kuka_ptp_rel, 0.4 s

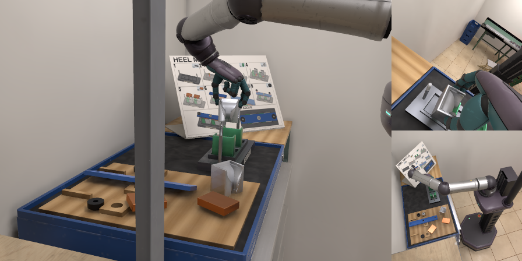R joints 0 83 -70 52 36 93 128, 531 -327 161, 2 -17 -99, -99 -16 0, 52, tips 16 13 124, 24 80 125, 6 80 125, -10 43 56, -22 42 51. Torso joints 930. Base. Camera 253 762 357, 32 -91 -25, -94 -34 3

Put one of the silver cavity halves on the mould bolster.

PTP_REL {A1 3.22, A2 4.95, A3 0.57, A4 -2.93, A5 3.66, A6 -0.95, A7 4.02}
GRIP(37.0)
SET_torso({t1 2.3})
